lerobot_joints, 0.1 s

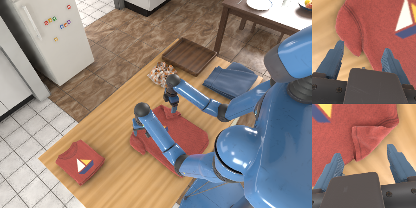R joints -14 22 94 0 -114 -49, 547 -103 109, 4 0 -100, 89 -45 3, 79. L joints -9 21 99 -1 -115 -30, 550 145 123, 8 0 -100, -62 -78 -5, 69. Torso joints 703. Base. Camera 74 557 1213, 40 -45 -80, -77 -64 -2
{"right_j1.pos": -13.8, "right_j2.pos": 22.0, "right_j3.pos": 94.3, "right_j4.pos": -0.4, "right_j5.pos": -114.1, "right_j6.pos": -49.4, "right_grip.pos": 84, "left_j1.pos": -8.9, "left_j2.pos": 20.9, "left_j3.pos": 98.7, "left_j4.pos": -0.9, "left_j5.pos": -115.1, "left_j6.pos": -30.0, "left_grip.pos": 73, "t1.pos": 703.2, "forward.pos": 0.0, "left.pos": 0.0, "turn_left.pos": 0.0}

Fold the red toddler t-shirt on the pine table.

{"right_j1.pos": -14.0, "right_j2.pos": 22.5, "right_j3.pos": 91.7, "right_j4.pos": -0.3, "right_j5.pos": -113.0, "right_j6.pos": -56.4, "right_grip.pos": 87, "left_j1.pos": -9.5, "left_j2.pos": 21.9, "left_j3.pos": 96.9, "left_j4.pos": -0.6, "left_j5.pos": -115.2, "left_j6.pos": -25.3, "left_grip.pos": 75, "t1.pos": 703.2, "forward.pos": 0.2, "left.pos": -0.1, "turn_left.pos": 0.0}
